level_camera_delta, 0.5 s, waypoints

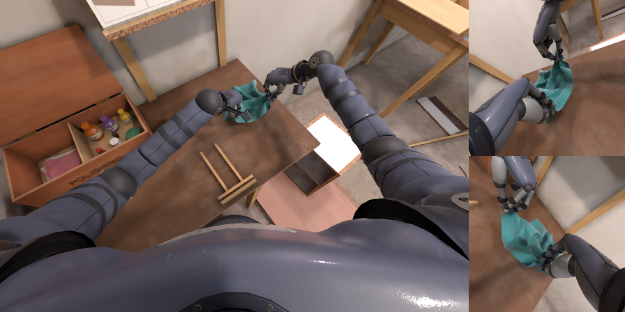R 144 593 525, -6 100 3, -86 -7 51, 0, tips 14 38 126, 24 53 126, 6 53 126, -10 43 56, -22 42 51. L 1 593 436, 4 100 6, -44 8 -89, 0, tips 15 -37 125, 25 -46 124, 6 -50 125, -10 -43 56, -22 -42 51. Base. Head -6 66. Camera 692, 0 91 41, 100 0 0

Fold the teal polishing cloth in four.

R501497499500500500501t502518494i498493497m499492496r500500500l500500500 L499496499500500500500t501482494i497506497m500506497r501500500l501500501 B500500500
